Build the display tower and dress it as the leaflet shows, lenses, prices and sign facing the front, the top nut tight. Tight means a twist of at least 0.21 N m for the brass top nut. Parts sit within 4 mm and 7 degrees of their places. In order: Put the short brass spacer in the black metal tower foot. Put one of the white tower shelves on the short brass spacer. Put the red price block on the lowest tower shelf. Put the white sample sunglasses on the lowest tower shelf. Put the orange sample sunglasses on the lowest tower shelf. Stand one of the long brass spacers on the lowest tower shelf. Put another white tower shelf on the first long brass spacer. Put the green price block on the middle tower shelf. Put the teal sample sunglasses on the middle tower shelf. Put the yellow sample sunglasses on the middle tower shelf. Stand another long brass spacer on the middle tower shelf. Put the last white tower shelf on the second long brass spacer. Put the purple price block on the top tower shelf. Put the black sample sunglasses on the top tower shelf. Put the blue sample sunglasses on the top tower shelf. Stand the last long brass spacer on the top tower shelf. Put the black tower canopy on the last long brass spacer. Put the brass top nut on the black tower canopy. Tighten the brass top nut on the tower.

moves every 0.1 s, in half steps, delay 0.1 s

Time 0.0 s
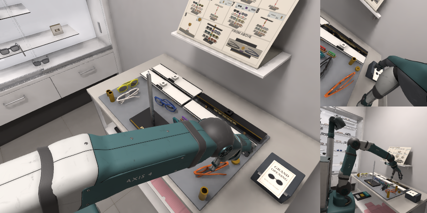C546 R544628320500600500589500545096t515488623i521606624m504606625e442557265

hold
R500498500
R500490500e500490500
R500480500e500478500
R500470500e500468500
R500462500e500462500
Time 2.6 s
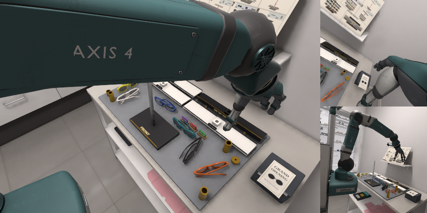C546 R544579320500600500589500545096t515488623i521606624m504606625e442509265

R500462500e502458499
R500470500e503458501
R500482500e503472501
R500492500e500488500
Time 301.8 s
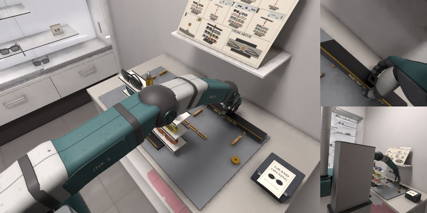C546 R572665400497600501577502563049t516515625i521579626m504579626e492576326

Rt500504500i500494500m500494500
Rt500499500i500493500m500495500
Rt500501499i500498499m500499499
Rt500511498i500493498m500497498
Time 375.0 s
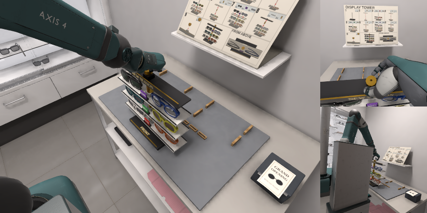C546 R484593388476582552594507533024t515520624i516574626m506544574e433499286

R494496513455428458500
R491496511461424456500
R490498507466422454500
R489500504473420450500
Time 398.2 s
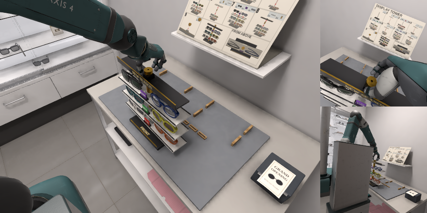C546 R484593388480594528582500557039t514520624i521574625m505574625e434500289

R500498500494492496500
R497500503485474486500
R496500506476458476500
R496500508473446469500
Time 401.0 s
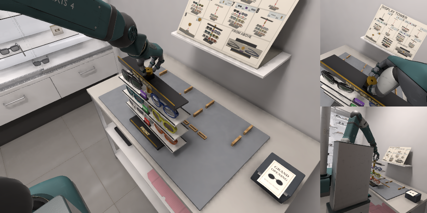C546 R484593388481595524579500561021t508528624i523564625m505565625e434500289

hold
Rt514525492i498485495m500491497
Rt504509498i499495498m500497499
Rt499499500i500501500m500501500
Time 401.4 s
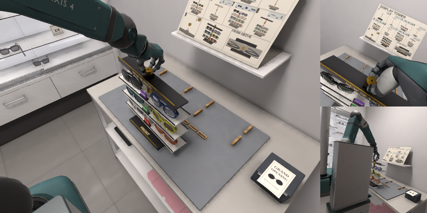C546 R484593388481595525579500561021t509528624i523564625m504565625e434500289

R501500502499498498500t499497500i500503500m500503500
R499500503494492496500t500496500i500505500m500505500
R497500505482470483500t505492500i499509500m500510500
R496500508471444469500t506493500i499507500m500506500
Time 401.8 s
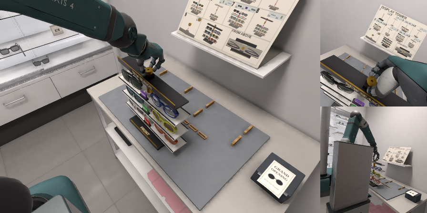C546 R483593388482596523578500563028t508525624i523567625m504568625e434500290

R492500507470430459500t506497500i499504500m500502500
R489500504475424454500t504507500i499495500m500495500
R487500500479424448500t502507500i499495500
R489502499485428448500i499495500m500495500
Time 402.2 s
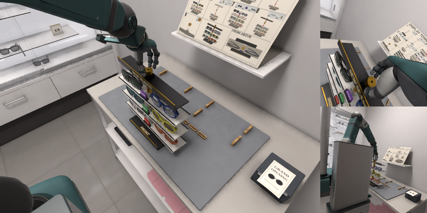C546 R483593389506600498540499592037t514520624i522572625m504573625e435501292

R492502501493454465500t500504500i500495500m500495500
R496500501499480484500t500499500i500495500
Ri500495500m500495500
R500502500499498498500i500499500m500495500
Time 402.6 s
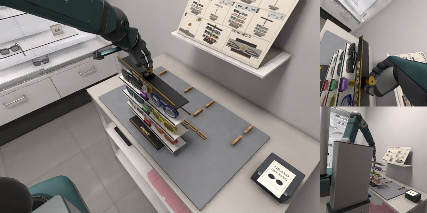C546 R483593388533594499505500600027t516524625i521566626m504566625e433500291

R500502500500500500500m500495500
R500500500500506506500t500507499i500495499m500499500
R503498501502524520500t501518496i499487496m500496498
R506498500504540532500t502524494i499484495m500494497
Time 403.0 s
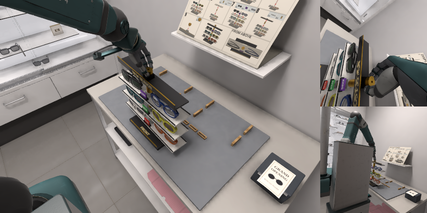C546 R483593389532595498505500600026t515523624i521565626m504564626e434500291

R508498499507546534500m500493497
R508498499510546532500t502523493i499484494m500491496
R510498497512548532500t503526492i499483494m500489496
R510498497514548529500t505529490i499482493m501488495
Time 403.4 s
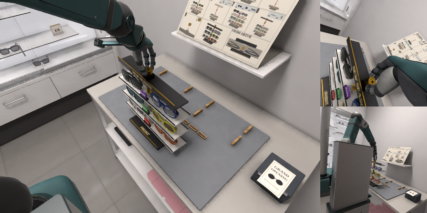C546 R483593389508600497536500593022t513526624i521561625m504564625e435501292

R511498494517546528500t507530489i499482493m501487495
R510498493521546527500t509531488
R510500491523546526500
R510500491523544524500
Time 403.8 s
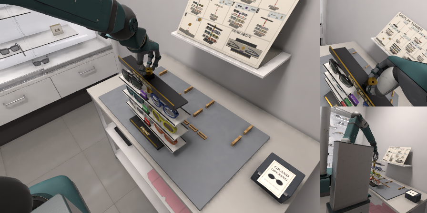C546 R483593389488599511566500576021t511526624i522559625m505565625e435500291

R508500491516528516500t511530489m500485494
hold
hold
Rt508523493i498487495m500488496
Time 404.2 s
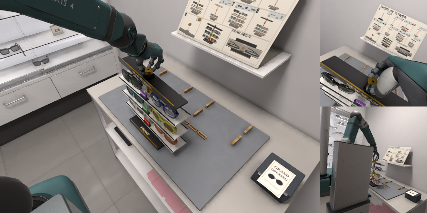C546 R483593389481595525579500561021t512527624i523560625m504566625e434500290

R504496494t502508498i499496498m500496499
R504482494t499499500i500501500m500501500
R503468495
R501458491499500498500t499498500i500502500m500502500
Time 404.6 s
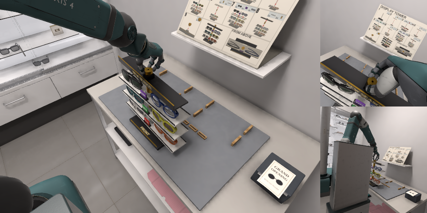C546 R483592389481595525580500561024t512525624i523561625m504567626e434500289

R496460487499496496500t500495500i500508500m500505500
R484466471496490493500t502484500i500521500m500517500
R475466454493486490500t503474500i499531500m500526500
R468464439492482488500t503469499i499533500m500533499
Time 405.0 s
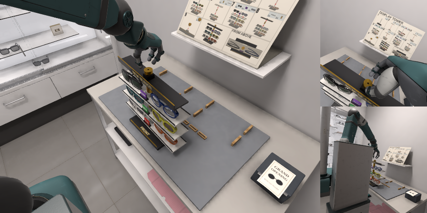C546 R482584385483596523577499563036t512520624i523569625m504574626e430499283

R465466438491480486500t502478499i499523499
R472472452492484488500t501487498
R481480468495488491500i499505499
R491490484m500501500
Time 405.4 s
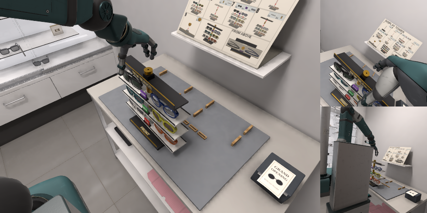C546 R476577373490598516568495573096t515490623i522603625m504606625e422498269

Rt500499500
R500500500498500501500
hold
hold
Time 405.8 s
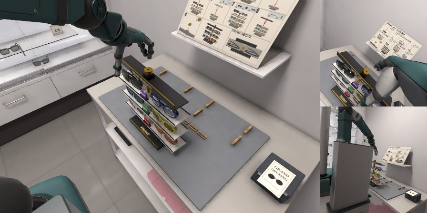C546 R475575371491599515566495575096t515488623i521606624m504607625e421498266

hold
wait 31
R487518498499494498500t500510501i500491501m500494500
R473542496501488496500
R459570496499482492500m500494500
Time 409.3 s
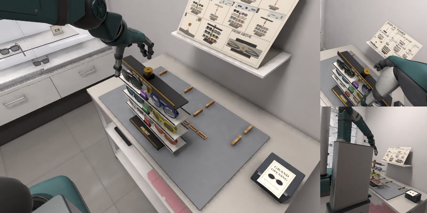C546 R474577370491599514565495576096t515490623i521603625m504605625e421498266

R449594498499476490500t500506500i500495500m500494500
R449610504499474490500t500507500i500495500m500494500
R455620510499476490500t500507500i500495500m500494500
R463628516497478490500t500507500i500495500m500494500
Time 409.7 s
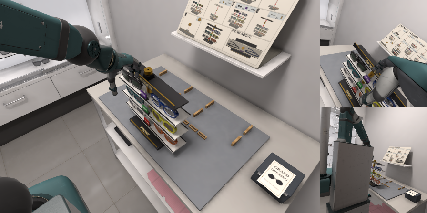C546 R464596370497599512552492585080t515501624i521594625m504597625e424498271

R471630522497478490500t500507500i500495500m500494500
R478632522499482490500t500506500i500494500m500495500
R483632518503484491500t500505500i500495500m500495500
R491634511509490489500t500505500i500495500m500495500
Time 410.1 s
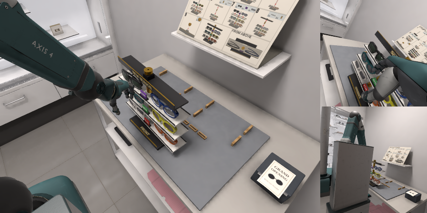C546 R459624374502600509537490593065t515509624i521587625m504590625e433501295

R504634505517494488500i500495500m500495500
R522624489529504486500t500504500i500495500m500495500
R539612471539512483500t500503500i500495500m500495500
R557586444544522481500t500504500i500495500m500495500
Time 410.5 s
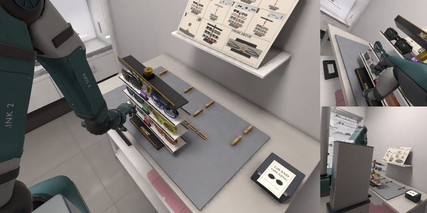C546 R460652375511597521532476592054t515514624i521581625m504584625e445520327

R574558417548530480500i500495500m500495500
R586530401541536483500t500503500i500495500m500495500
R592510401529540486500t500503500i500495500m500496500
R596496421517538493500t500503500i500495500m500496500
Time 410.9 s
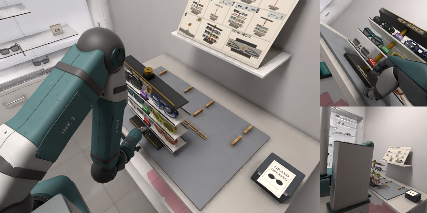C546 R475664360530584545543446572044t515518624i521575625m504578625e467553341

R597490442508534498500t500503500i500495500m500496500
R580488462504526499500t500503500i500495500m500496500
R555490476500516500500t500503500i500495500m500496500
R532494488500510500500t500503500i500495500m500496500
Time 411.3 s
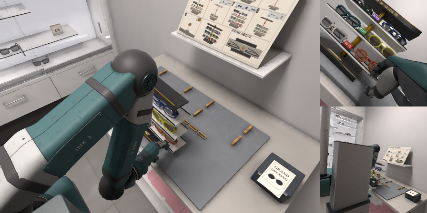C546 R493662347543579543556439556035t515521624i521569625m504573625e483557331

R517498494t500498500i500495500m500496500
Ri500495500m500496500
Ri500495500m500496501
R502500499i500495500m500496501
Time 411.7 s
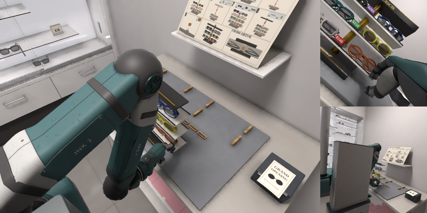C546 R498662345545579541559439553029t515521624i521563625m505567625e484555328

Ri500495500m500496500
Ri500495500m500495500
Ri500495500m500495500
Ri500494500m500496500
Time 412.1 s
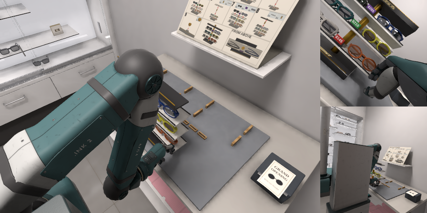C546 R498662345545579541559439553024t515520624i521557626m505562625e485555328

Ri500495500m500495500
Rm499495500
Rm499495500
Rm500495500
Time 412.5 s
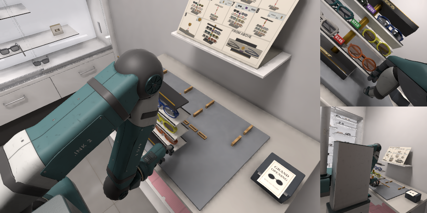C546 R498662345545579541559439553019t515520624i521551626m504556625e485555328

Rt500507500i500497499m500499500
Rt501517497i499491496m501497498
Rt500508500i500501500m500498500
Rt500505501i501503501
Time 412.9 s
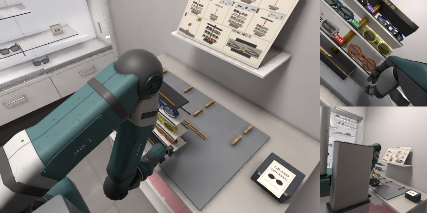C546 R498662345545579541559439553008t515526624i521547624m504552625e485555328

Rt499502502i501505502
Rt500504501
Rt500507500
R503498501t500508500
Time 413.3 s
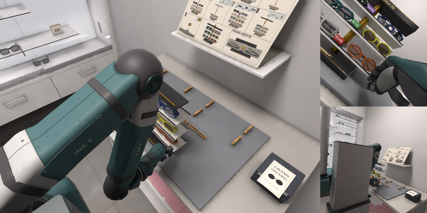C546 R498662345545579541559439553003t515532625i521550625m504550625e485555328

R503496503t500507500
R504496505t500507500
R503496503t501512496i499493497m500497498
R503498501t502519492i498488495m500494497
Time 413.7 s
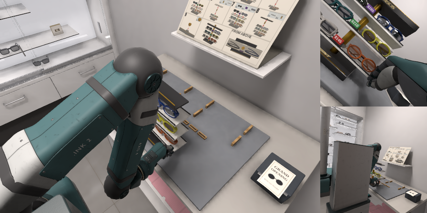C546 R498661346545579541559439553000t515539625i521551626m504550625e484554328

Rt501511495i499492497m500497498
Rt501505498i500495498m500499500
Rt501501499i501498499m501501500
hold
R503502501
R503504503
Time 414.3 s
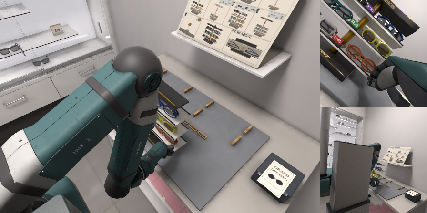C546 R499661346545579541559439553000t515541624i521551625m504549624e484554327

R506504504
R506504504
hold
R503500501
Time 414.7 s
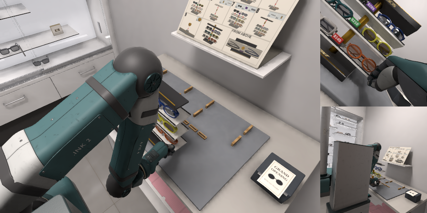C546 R500662347545579541559439553000t515541624i521551625m505549624e484554327

R503500501
hold
R501500502
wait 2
R494500496
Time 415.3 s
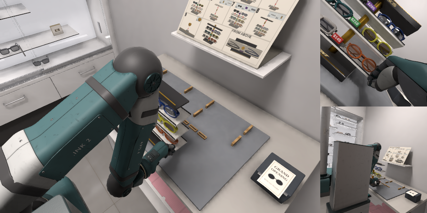C546 R500662347545579541559439553000t515541624i521551625m505549624e484554327

R491500490
R496500482500502500500
R507498475500506500500t500502500m500500501
R523490467500512500500t500489502i501512503m499513504
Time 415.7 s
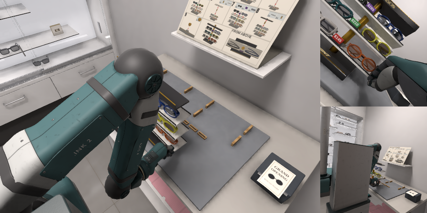C546 R499662345546579541559439553000t515541624i521551625m505549624e485555327

R540482462500516500500t500465503i501531504m499538505
R559470460500518500500t501451499i501549500m500550501
R570460463500520500500t501458497i499538497m500538498
R575454465498520501500i499526495
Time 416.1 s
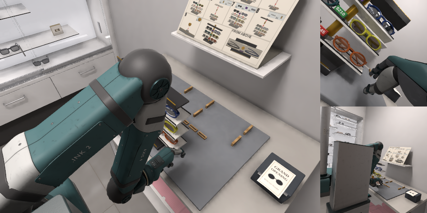C546 R507658337550579536564439546054t515512627i523580629m504583630e489550319

R574454468498518501500i499511497m500510497
R559462475500514500500
R541472483500510500500
R524484490
